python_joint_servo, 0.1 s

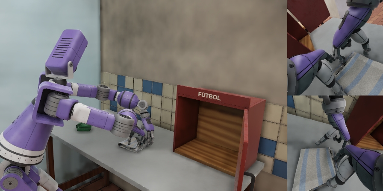R joints 100 28 -94 102 -137 69 -91, 527 -1 45, -10 18 -98, 99 -4 -11, 67, tips 15 5 125, 23 87 125, 7 87 125, -10 40 66. L joints 107 17 -96 52 110 -59 -44, 601 41 46, -14 15 -98, -28 94 18, 96, tips 15 13 123, 24 -106 124, 6 -106 125, -10 -40 66. Torso joints 418. Base. Camera 45 -1326 695, 36 90 -23, 93 -36 3
right.servo_j([1.749, 0.490, -1.635, 1.776, -2.396, 1.199, -1.581])
right.gripper.move(0.067)
right.move_thumb(0.015, 0.005, 0.125)
right.move_index(0.023, 0.087, 0.125)
right.move_middle(0.007, 0.087, 0.125)
right.move_ring(-0.010, 0.040, 0.066)
left.servo_j([1.861, 0.298, -1.674, 0.910, 1.920, -1.038, -0.764])
left.gripper.move(0.096)
left.move_thumb(0.015, 0.013, 0.123)
left.move_index(0.024, -0.106, 0.124)
left.move_middle(0.006, -0.106, 0.125)
left.move_ring(-0.010, -0.040, 0.066)
torso.move(0.418)
base.move(0.000, 0.000, 0.000)

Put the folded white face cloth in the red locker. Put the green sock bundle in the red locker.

right.servo_j([1.780, 0.508, -1.618, 1.792, -2.358, 1.215, -1.602])
right.gripper.move(0.064)
right.move_thumb(0.015, 0.006, 0.125)
right.move_ring(-0.010, 0.040, 0.067)
left.servo_j([1.903, 0.348, -1.666, 0.998, 1.907, -1.055, -0.699])
left.move_thumb(0.016, 0.013, 0.123)
